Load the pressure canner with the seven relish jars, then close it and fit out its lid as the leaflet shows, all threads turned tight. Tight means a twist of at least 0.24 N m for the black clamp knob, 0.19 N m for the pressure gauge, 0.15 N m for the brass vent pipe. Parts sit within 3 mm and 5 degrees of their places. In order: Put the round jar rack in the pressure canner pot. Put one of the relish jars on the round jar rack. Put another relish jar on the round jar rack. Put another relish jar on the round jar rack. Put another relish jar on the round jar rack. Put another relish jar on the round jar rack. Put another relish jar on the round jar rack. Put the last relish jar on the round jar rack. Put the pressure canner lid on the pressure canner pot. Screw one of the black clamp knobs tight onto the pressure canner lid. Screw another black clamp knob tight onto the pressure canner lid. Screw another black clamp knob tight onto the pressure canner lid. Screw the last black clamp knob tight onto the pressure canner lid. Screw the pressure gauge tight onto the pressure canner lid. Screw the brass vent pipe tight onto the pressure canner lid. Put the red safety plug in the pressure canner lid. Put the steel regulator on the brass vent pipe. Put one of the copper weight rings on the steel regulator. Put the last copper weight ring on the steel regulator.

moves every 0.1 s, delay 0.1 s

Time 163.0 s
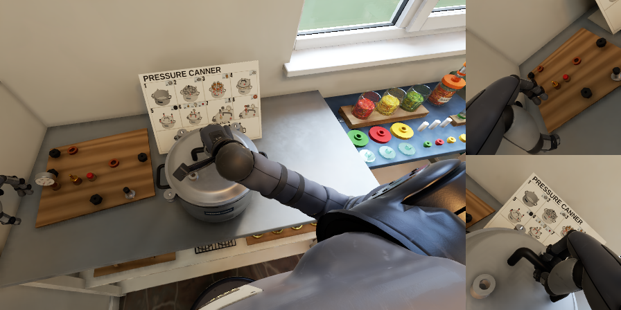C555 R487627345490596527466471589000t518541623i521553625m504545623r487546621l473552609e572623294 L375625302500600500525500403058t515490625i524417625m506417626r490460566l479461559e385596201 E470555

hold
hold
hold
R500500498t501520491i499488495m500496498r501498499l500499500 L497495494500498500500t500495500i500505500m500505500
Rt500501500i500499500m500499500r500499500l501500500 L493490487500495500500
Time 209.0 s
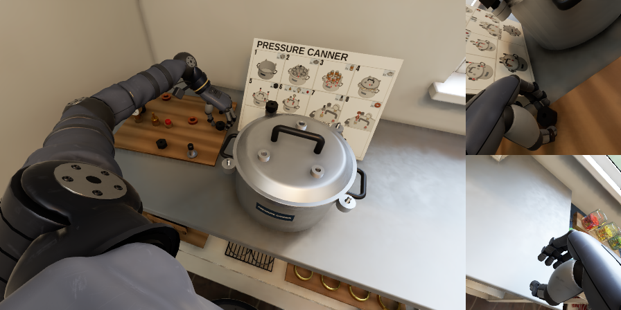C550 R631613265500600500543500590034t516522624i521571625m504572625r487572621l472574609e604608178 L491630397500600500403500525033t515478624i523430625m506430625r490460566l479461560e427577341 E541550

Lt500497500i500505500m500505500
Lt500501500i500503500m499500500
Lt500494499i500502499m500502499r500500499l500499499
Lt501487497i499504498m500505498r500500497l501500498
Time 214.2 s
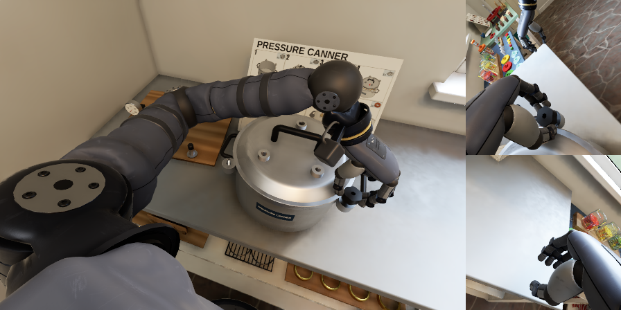C550 R631613265501600500543500590034t516522624i521571625m504572625r487572621l472574609e604608178 L560591306500600500416500555027t516476624i523434625m506434625r490457556l478458551e476576350 E541550

L500500500499542500500
L500500500499535500500
L500500500500526499500t499486497i499507498m500506498
L500500500500514499500t500484496i499508498m500507498
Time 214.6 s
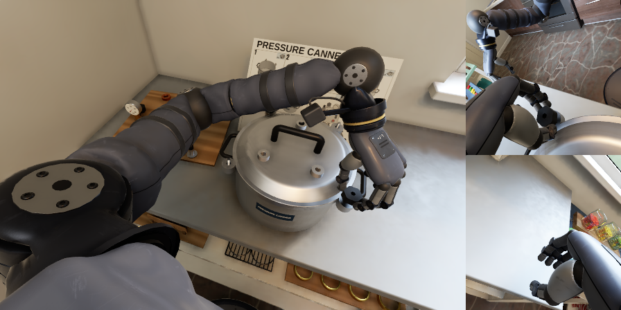C550 R631613265500600500543500590034t516522624i521571625m504572625r487572621l472574609e604608178 L560591306500600499450501587027t516476624i524434625m506434625r490457556l478458551e482576349 E541550

L500500500500505500500t499486497i499506498m500506498
Lt499488497m500505498
Lt499489498i499505499
L501500499500499500500t499492498i499504499m500504499
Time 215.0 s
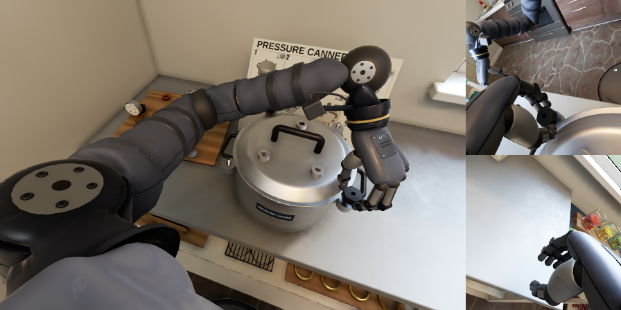C550 R631613265500600500543500590034t516522624i521571625m504572625r487572621l472574609e604608178 L560591306500600499458501591027t516476624i524434625m506434625r490457556l478458551e484575348 E541550

L505500492501494500500t500497500i500501500m500501500
L510501487501489500500t500501500i500499500m500499500
L516500496500487499500t500499499i500496500m500496500
L518501509500487499500t500496499i500495500m500495500
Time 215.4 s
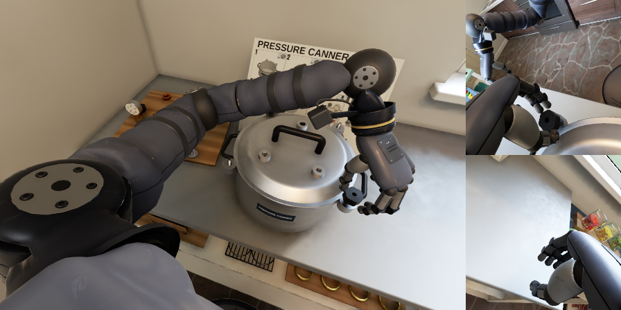C550 R631613264501600500543500590034t516522624i521571625m504572625r487572621l472574609e604608178 L563591303500600500449500586037t516486625i524434625m506434625r490457556l478458551e486575348 E541550

L505501519500487500500
L486501520500486500500
L470500502500486500500t499497500i500498500m500498500r500501502l500501501e465500507
L468500480500486500500t499498500i500498500r500502506l501502505e470500505
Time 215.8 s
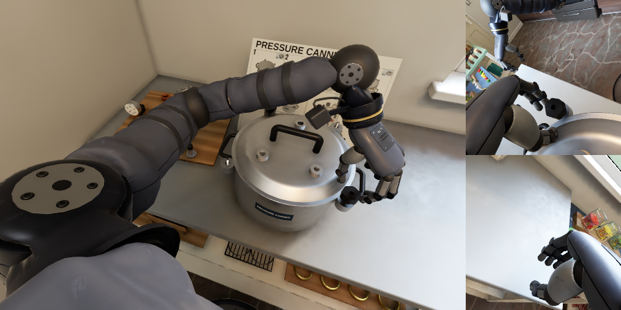C550 R630613264500600500543500590034t516522624i521571625m504572625r487572621l472574609e603608178 L560591309501600500431500572039t516480624i524423626m506429625r490457556l478458551e476575350 E541550

L486501469500487500500r500502506
L508501473500487501500i500504499
L522500492500487500500i500501500l500500502
L523501511500487500500r500500502
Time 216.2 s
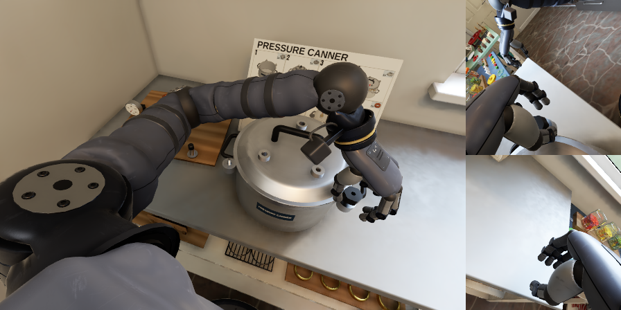C550 R631613265501600500543500590034t516522624i521571625m504572625r487572621l472574609e604609178 L561592301500600500418500557036t517480624i524428625m506428625r490459562l479460556e478575350 E541550

L517500524500486500500l500500502
L510500530500486499500t491495500r500500502
L496501527500487499500t489490500
L480501513500487500500t492489499r500501501
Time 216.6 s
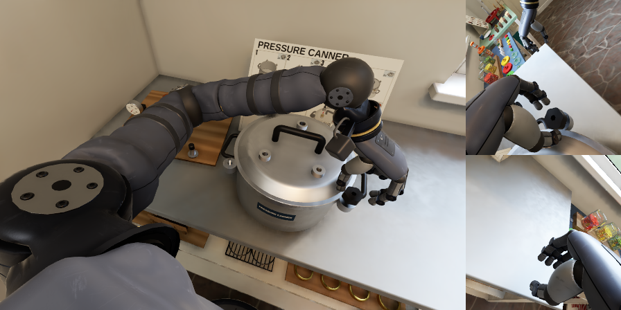C550 R631613265501600500543500590034t516522624i521571625m504572625r487572621l472574609e604609178 L565592309500600500409500541039t516482625i524428625m506428625r490459564l479460558e478575350 E541550

L475500486500487500500t499498499r500501501l500501501
L482499466500487500500t501501500
L502500466500487501500r500500501
L520501481500487501500m501506499
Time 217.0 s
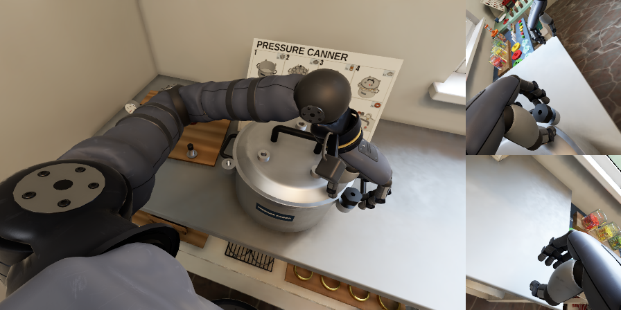C550 R631613265501600500543500590034t516522624i521571625m504572625r487572621l472574609e604609178 L558592302500600500402500520037t515478624i524427625m506425626r490460565l478461559e475575351 E541550

L523501503500491500500
L515500520500495500500
L505500529
L498500531t491495499m500499500
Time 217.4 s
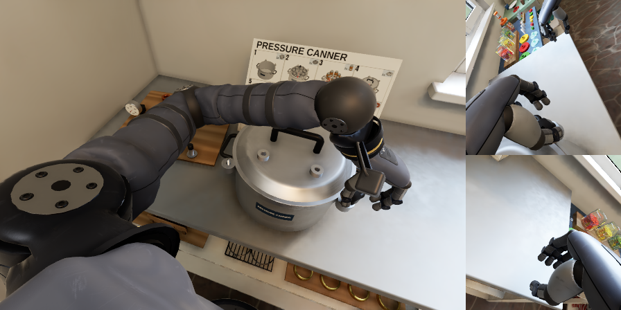C550 R631613265501600500543499590034t516522624i521571625m504572625r487572621l472574609e604609179 L564592306500600499401500511043t526486625i524428625m506428625r490460566l478461559e479575351 E541550

L487501524t489491499
L478501507500500500500t491489498
L480500481t498497500
L490499463t500501500
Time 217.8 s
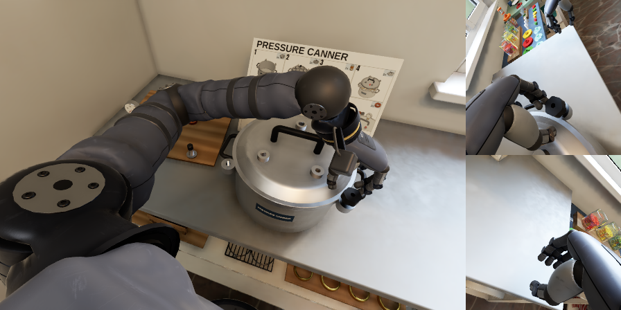C550 R631613264500600500543500590034t516522624i521571625m504572625r487572621l472574609e603608177 L558592309500600500400500509037t513477624i523422626m506427625r490460566l478461559e470574350 E541550

L507500465
L520501481t502501500m501506499
L521500504
L513500521m500501500l501500501
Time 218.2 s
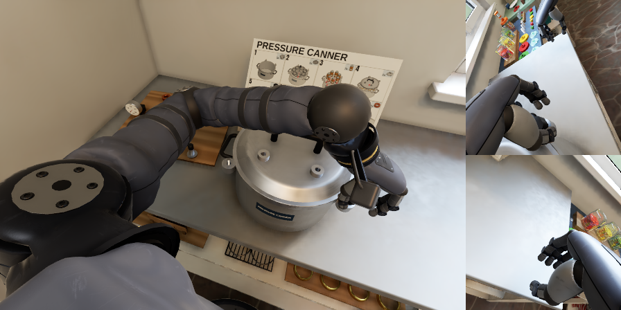C550 R631613265500600500543500590034t516522624i521571625m504572625r487572621l472574609e604609178 L563592300500600500401500510036t515479624i524428625m506427625r490460566l478461559e479575350 E541550

L505500529
L498500531t491496500
L488501523t489491500
L479501506t491489499
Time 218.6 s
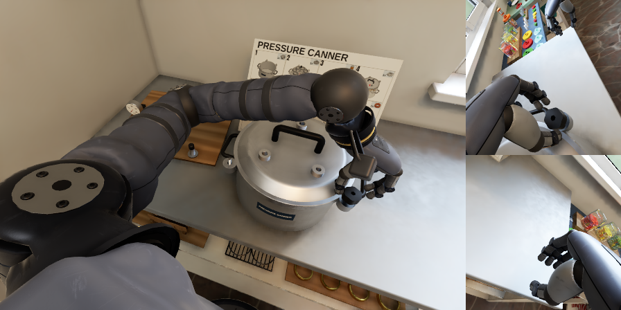C550 R631613265501600500543500590034t516522624i521571625m504572625r487572621l472574609e604609178 L564592311500600500400500510039t517482625i524428625m506428625r490460566l479461560e477575351 E541550

L479500481t498498499e489498502
L489499463t501501500
L507500466
L520501481i500505499
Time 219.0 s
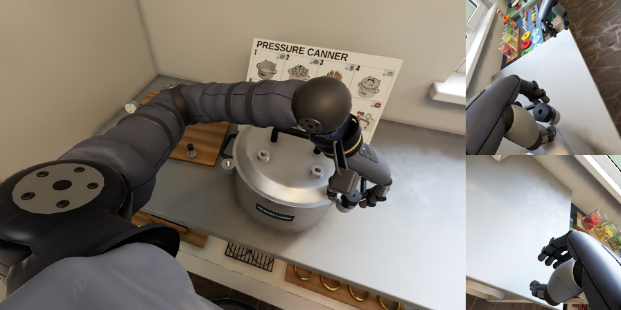C550 R631613264500600500543500590034t516522624i521571625m504572625r487572621l472574609e604609178 L557592302500600500401500510039t514478624i524426625m506423626r490460566l479461560e473574351 E541550

L521500505i500501500
L514500520
L505500528
L498500531t491496499
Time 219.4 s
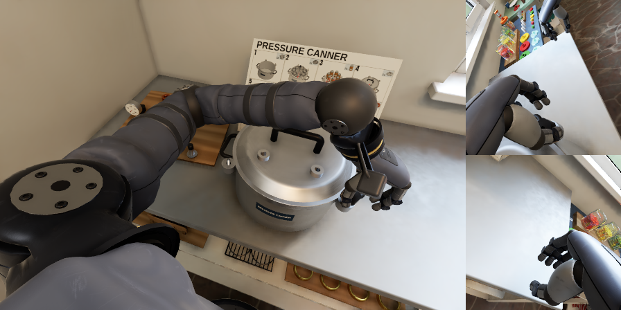C550 R631613265501600500543500590034t516522624i521571625m504572625r487572621l472574609e604609179 L564592304499600499401499511041t525484625i524428625m506428625r490460566l479461560e480574350 E541550

L487501524t489491499
L478501507t491488498
L479500481t498497500
L490499463t501500500
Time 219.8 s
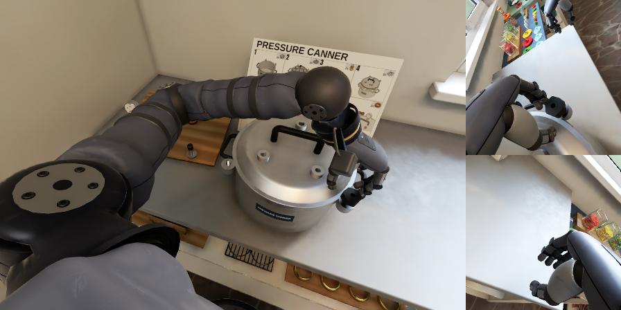C550 R630613264500600500543500590034t516522624i521571625m504572625r487572621l472574609e603608177 L558592310500600500400500510035t513477624i524425626m506428625r490460566l479461560e470574350 E541550

L507500464
L520501481t502501500i500506499
L521500504i500501500
L513500521t500501500
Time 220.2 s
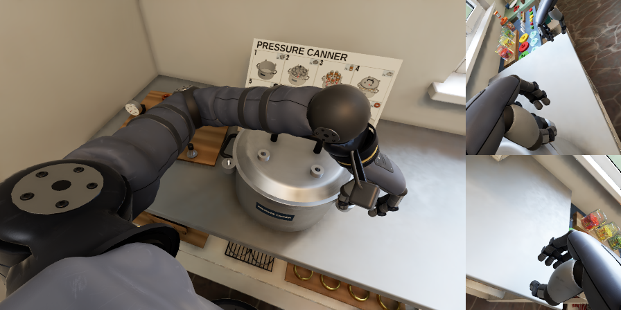C550 R631613265500600500543500590034t516522624i521571625m504572625r487572621l472574609e604609178 L563592301500600500401500510035t516479624i524429625m506428625r490460566l479461560e480575350 E541550

L505500528i500499500
L498500531t491497500
L488501523t489491500
L478501507t492489499
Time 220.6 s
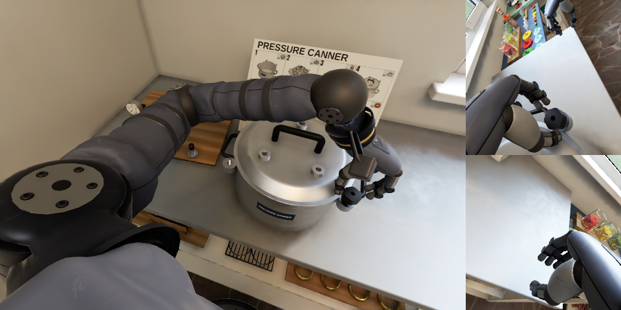C550 R631613265501600500543500590034t516522624i521571625m504572625r487572621l472574609e604609178 L564592311500600500400500510040t517483625i524428625m506428625r490460566l479461560e477574351 E541550

L479500481t499497499
L489499463t501500500
L507500465t502502500
L520501481i499505500
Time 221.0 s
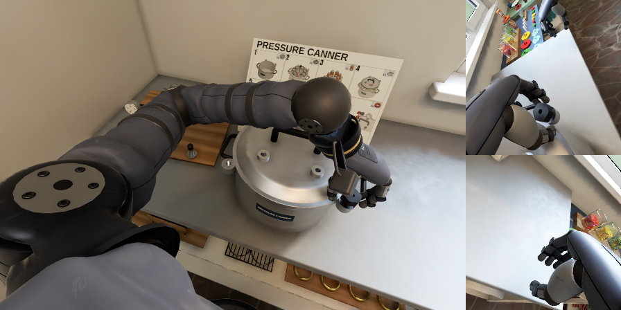C550 R631613264500600500543500590034t516522624i521571625m504572625r487572621l472574609e604609178 L557592302500600500401500510038t514478624i524426625m506422626r490460566l479461560e473575350 E541550

L521500504i500501500
L514500520
L505500528
L500500531t492496500
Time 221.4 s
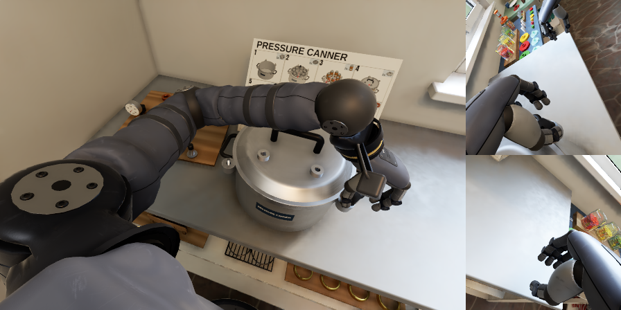C550 R631613265501600500543499590034t516522624i521571625m504572625r487572621l472574609e604609179 L564592306499600499401499510043t526486625i524428625m506428625r490460566l479461560e479575351 E541550

L501500524t489491500
Lt491488499e494495503
Lt498497499
L499499498t501500500
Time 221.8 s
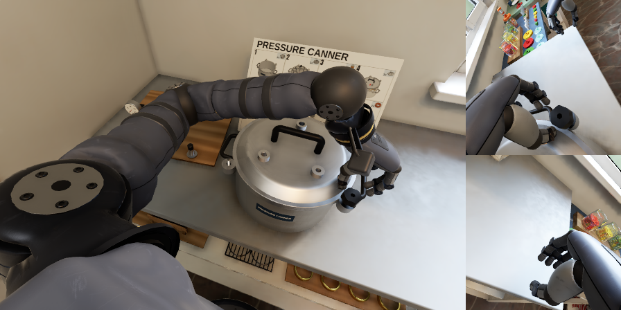C550 R630613264500600500543500590034t516522624i521571625m504572625r487572621l472574609e603608177 L564593311500600500401500510034t513477624i524428625m506428625r490460566l479461560e475574350 E541550

Lt502502500
hold
L500501502
hold
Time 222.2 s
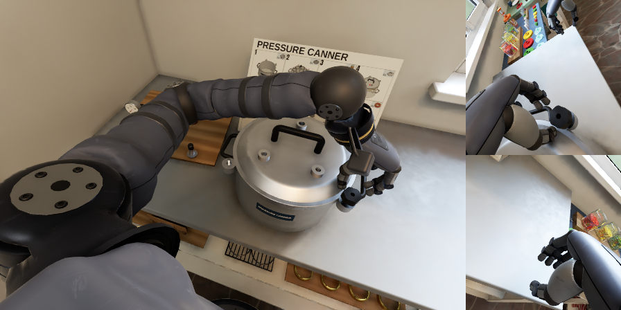C550 R631613265501600500543500590034t516522624i521571625m504572625r487572621l472574609e604608178 L564592311500600500401500510035t515478624i524428625m506428625r490460566l479461560e475573351 E541550

hold
hold
hold
hold
L486500500
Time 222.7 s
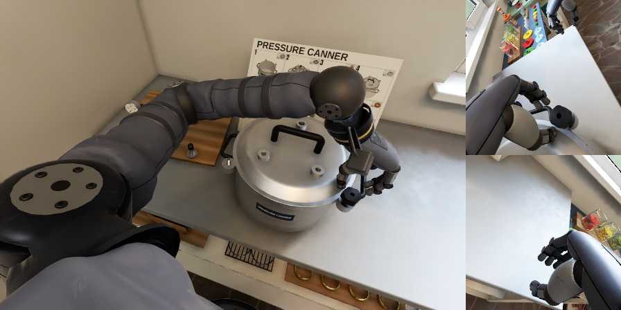C550 R631613265500600500543500590034t516522624i521571625m504572625r487572621l472574609e604608178 L564592311500600500401500510036t515479624i524428625m506428625r490460566l479461560e475573351 E541550

L474500496
L477500480
L490500465
L508501466i500509499
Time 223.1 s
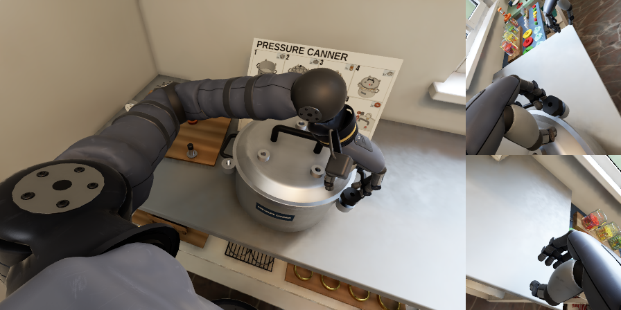C550 R631613264500600500543500590034t516522624i521571625m504572625r487572621l472574609e604608178 L557592309501600500400501510040t515479624i524420626m506428625r490460566l479461560e470574351 E541550

L520501481i499507499m501507499
L520499504i500501500
L513500521
L505500529
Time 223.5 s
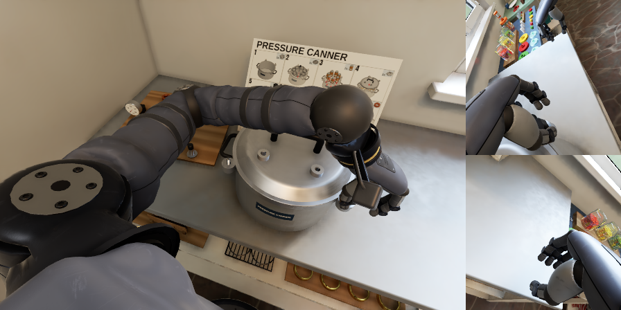C550 R631613265500600500543500590034t516522624i521571625m504572625r487572621l472574609e604609179 L563593302500600500401500511037t519481625i524429625m506428625r490460566l479461560e479574351 E541550

L499500531t492496500m500499500
L488501522t489490499
L478502505t494491499
L479500480t500498500
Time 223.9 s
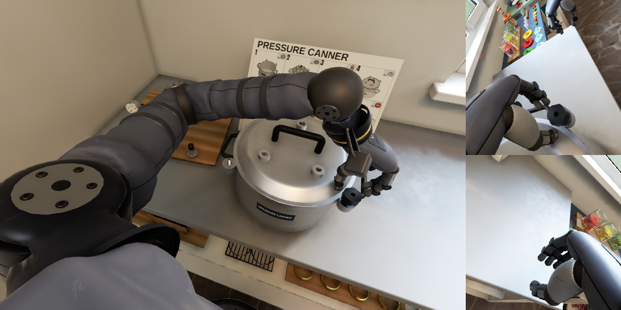C550 R631613264500600500543500590034t516522624i521571625m504572625r487572621l472574609e603608178 L560593311500600500401500510035t514478624i524428625m506427625r490460566l479461560e470574351 E541550

L489499464
L507501466t502502500
L520501481i499506499m501507499
L521500504i500501500
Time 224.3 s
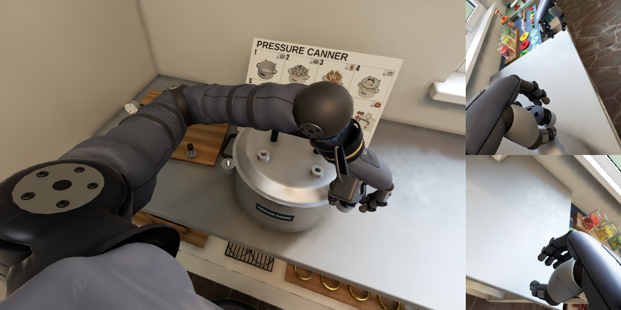C550 R631613265500600500543500590034t516522624i521571625m504572625r487572621l472574609e604608178 L558593301500600500401500510037t514478624i524427625m506424626r490460566l479461560e475575350 E541550

L513500520m500501500
L504500528
L498500531t492496500
L488501523t489491499
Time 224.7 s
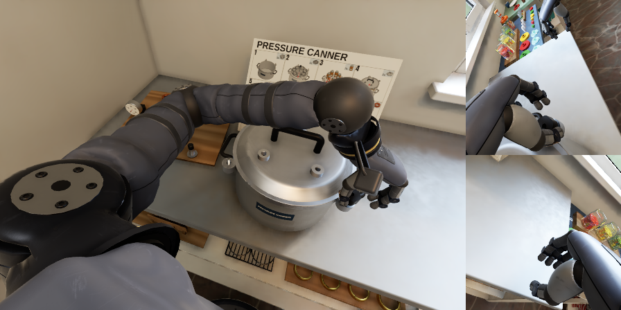C550 R631613265501600500543499590034t516522624i521571625m504572625r487572621l472574609e604609179 L564593308499600500401499510044t522487625i524428625m506428625r490460566l479461560e476574351 E541550

L478501506t494491499
L479500481t499498500
L489500463
L507501465t502502500
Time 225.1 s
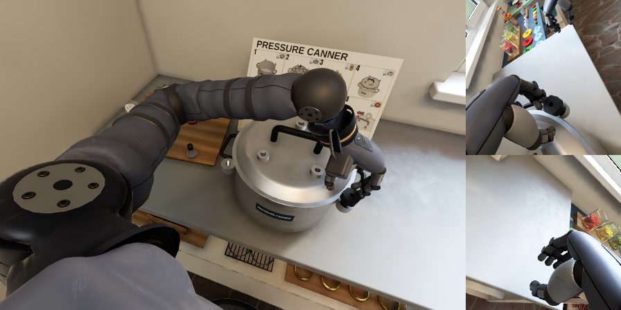C550 R631613264500600500543500590034t516522624i521571625m504572625r487572621l472574609e604608178 L557593309501600500400501509037t513477624i524421626m506428625r490460566l479461560e469574351 E541550

L520501481i499506499
L521499504i500501500m500504499
L513500520m500501500
L504500528
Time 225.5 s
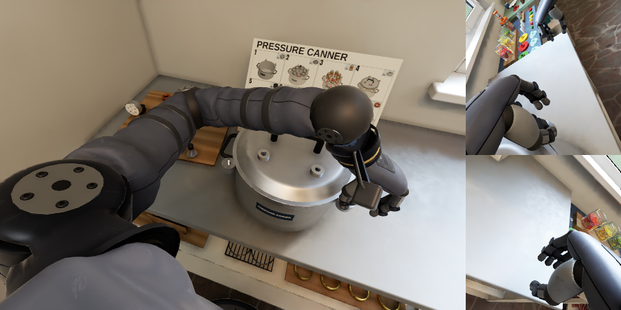C550 R631613265500600500543500590034t516522624i521571625m504572625r487572621l472574609e604609178 L564593302499600500401499511038t519481624i524428625m506428625r490460566l479461560e479575350 E541550

L498500530t492496500
L488501523t489491500
L478501506t493491499
L479500481t499498500
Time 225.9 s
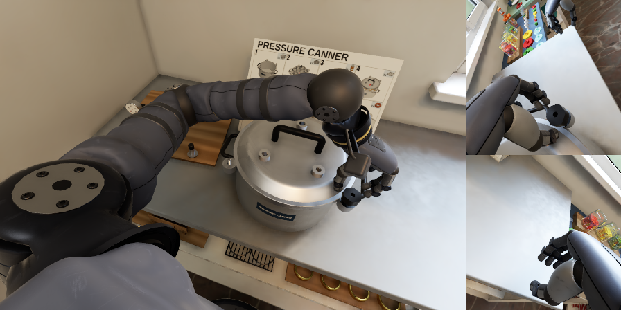C550 R631613264501600500543500590034t516522624i521571625m504572625r487572621l472574609e604608178 L562593311500600500401500510037t515480625i524428625m506428626r490460566l479461560e473574351 E541550

L489500464
L507501465t502502500i500507499e527500497
L520501480i499506499
L520500504i500501500m500503499
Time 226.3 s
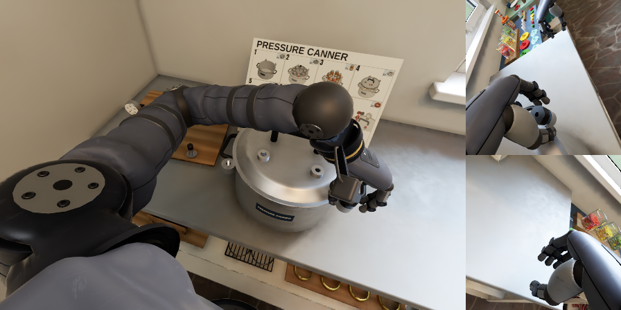C550 R631613265500600500543500590034t516522624i521571625m504572625r487572621l472574609e604608178 L560593301500600500401500510036t514478624i524428625m506427626r490460566l479461560e479575350 E541550

L513500520
L505500528
L498500531t492496500
L487500525t489494500
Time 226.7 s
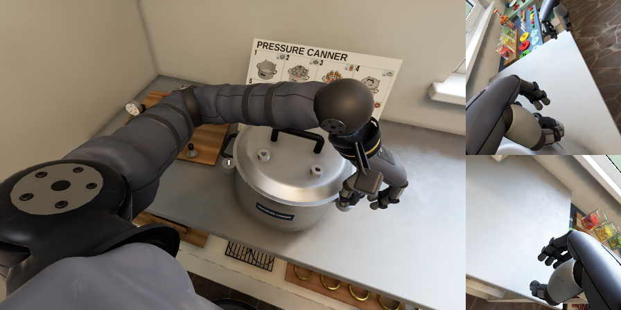C550 R631613265501600500543499590034t516522624i521571625m504572625r487572621l472574609e604609179 L564593307499600500401499510043t527486625i524428625m506428625r490460566l479461560e476574351 E541550

L478501508t489489499
L480500481t497497499
L489500463
L506501464t502502500
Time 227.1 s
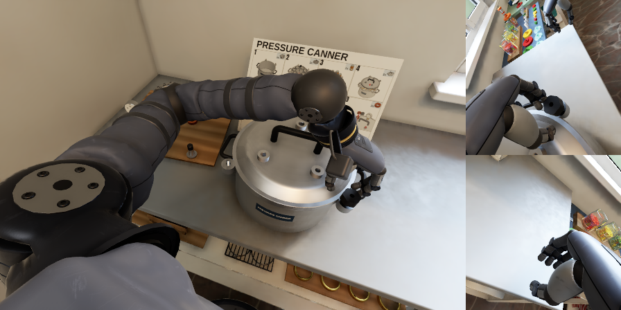C550 R631613264500600500543500590034t516522624i521571625m504572625r487572621l472574609e604608177 L557593307501600500400501509038t513477624i524420626m505427625r490460566l479461560e472574350 E541550

L520500480i500506499
L521499503i500501500
L513500520
L504500529t499500500
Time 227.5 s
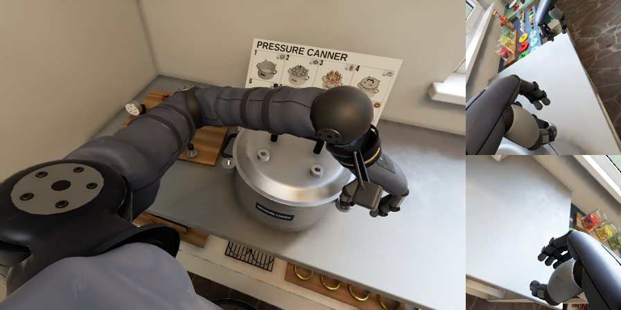C550 R631613265500600500543500590034t516522624i521571625m504572625r487572621l472574609e604609179 L564593302499600500401499511037t519481624i524428625m506428625r490460566l479461560e479575350 E541550

L498500531t491497500
L487501526t486497500
L478501511t487492500
L479501483t495496499
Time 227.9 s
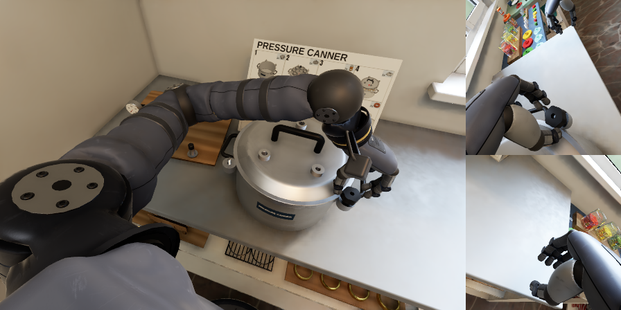C550 R631613265501600500543500590034t516522624i521571625m504572625r487572621l472574609e604609178 L562593311500600500400500510038t517481625i524428626m506428625r490460566l479461560e473574351 E541550

L489500463t497500500
L506501463t500501500i500508499
L519500477i500509498
L521499503i500502499
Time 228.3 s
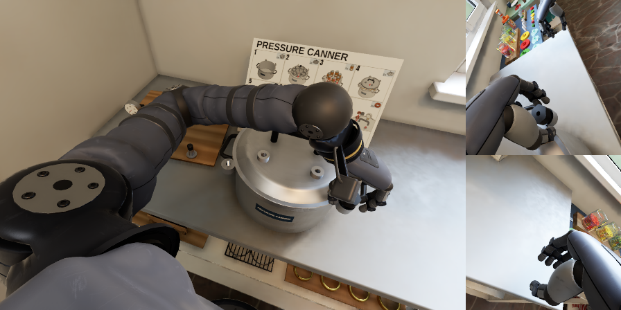C550 R631613265500600500543500590034t516522624i521571625m504572625r487572621l472574609e603608178 L558593301500600500400500510037t513478624i524427626m506425626r490460566l479461560e475575350 E541550

L514500521i500499500
L505500529t499499500
L499500530t491496499
L493501515t487495500e484496504
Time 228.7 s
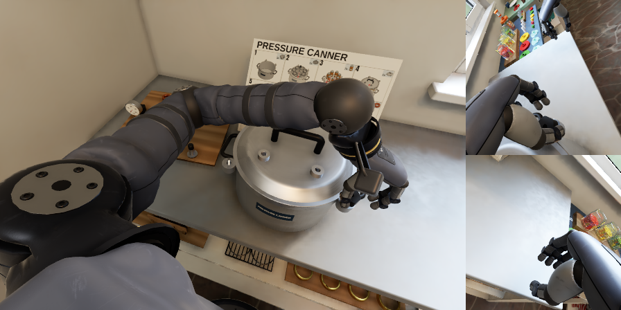C550 R631613265501600500543499590034t516522624i521571625m504572625r487572621l472574609e604609179 L564593306499600499401499511040t529483625i524428625m506428625r490460566l479461560e478575351 E541550

L488501496t487491499
L490501487t494495499
Lt498499500
Lt501501500
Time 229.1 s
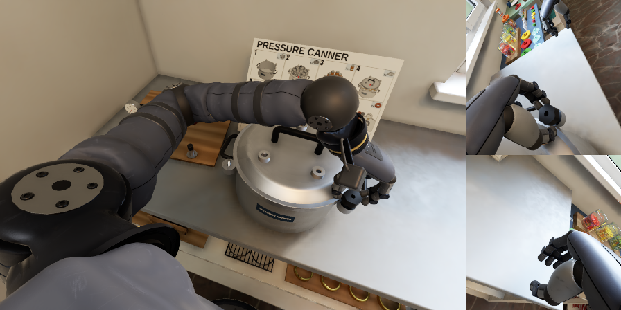C550 R631614264500600500543500590034t516522624i521571625m504572625r487572621l472574609e604608177 L560593306500600500401500510035t514478624i524428625m506428625r490460566l479461560e474574350 E541550

L499500501
hold
hold
hold
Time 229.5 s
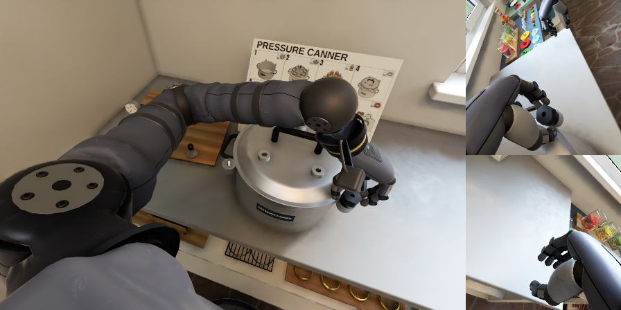C550 R631613264500600500543500590034t516522624i521571625m504572625r487572621l472574609e604609178 L560593306500600500401500510035t515478624i524428625m506428625r490460566l479461560e474574351 E541550

hold
L500499499
L501499499
hold
